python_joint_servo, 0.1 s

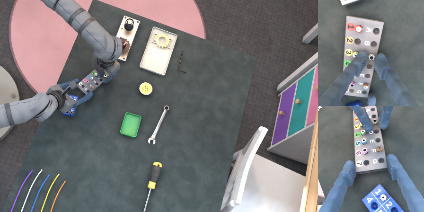R joints 42 13 -54 69 82 -56 -24, 626 79 23, 27 69 -67, 93 -36 0, 59. L joints 59 8 -44 42 75 -109 -55, 682 167 29, 0 0 -100, 93 -36 0, 15. Camera 875 -466 1576, 3 37 -93, 91 37 18
right.servo_j([0.735, 0.223, -0.945, 1.205, 1.440, -0.979, -0.421])
right.gripper.move(0.059)
left.servo_j([1.022, 0.131, -0.766, 0.729, 1.305, -1.899, -0.956])
left.gripper.move(0.015)

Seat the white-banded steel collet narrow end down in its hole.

right.gripper.move(0.054)
left.servo_j([1.021, 0.131, -0.766, 0.728, 1.303, -1.896, -0.958])
left.gripper.move(0.009)
